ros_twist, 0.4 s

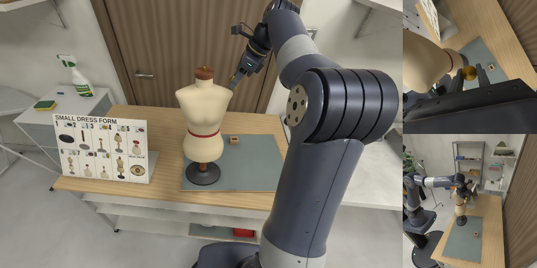R 583 99 1236, 9 41 -91, 97 -22 0, 31. Base. Head 5 46. Camera 22 160 1555, 69 6 -72, 9 -100 0

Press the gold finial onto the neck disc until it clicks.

twist: {linear: {x: -0.068, y: 0.051, z: 0.223}, angular: {x: 0.00, y: 0.00, z: -0.27}}
gripper: {position: 0.000}
cmd_vel: {linear: {x: 0.000, y: 0.000}, angular: {z: 0.000}}
head: {pan: 0.00, tilt: 0.00}
